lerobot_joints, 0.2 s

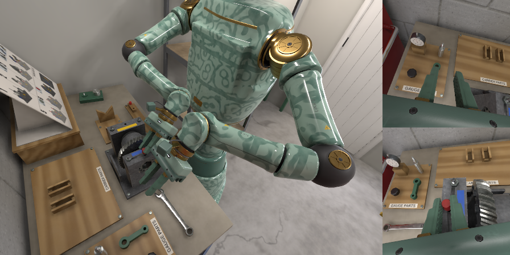R joints 72 1 -106 100 47 -101 -49, 440 93 1003, 75 17 -64, 22 -98 0, 14. L joints 53 58 -69 123 47 -82 -87, 502 253 1051, 72 0 -70, 0 -100 0, 27. Torso joints 444. Base. Camera 588 489 1501, -48 -55 -68, -81 57 11
{"right_j1.pos": 71.8, "right_j2.pos": 1.2, "right_j3.pos": -105.9, "right_j4.pos": 100.1, "right_j5.pos": 46.7, "right_j6.pos": -101.1, "right_j7.pos": -48.8, "right_grip.pos": 13, "left_j1.pos": 53.0, "left_j2.pos": 57.8, "left_j3.pos": -68.9, "left_j4.pos": 122.7, "left_j5.pos": 47.2, "left_j6.pos": -82.3, "left_j7.pos": -87.0, "left_grip.pos": 25, "t1.pos": 444.4, "forward.pos": 0.0, "left.pos": 0.0, "turn_left.pos": 0.0}

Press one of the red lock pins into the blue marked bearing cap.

{"right_j1.pos": 71.5, "right_j2.pos": 1.2, "right_j3.pos": -106.2, "right_j4.pos": 100.0, "right_j5.pos": 46.3, "right_j6.pos": -100.8, "right_j7.pos": -48.7, "right_grip.pos": 0, "left_j1.pos": 53.0, "left_j2.pos": 57.8, "left_j3.pos": -68.9, "left_j4.pos": 122.8, "left_j5.pos": 47.2, "left_j6.pos": -82.3, "left_j7.pos": -86.9, "left_grip.pos": 25, "t1.pos": 444.4, "forward.pos": 0.0, "left.pos": 0.0, "turn_left.pos": 0.0}
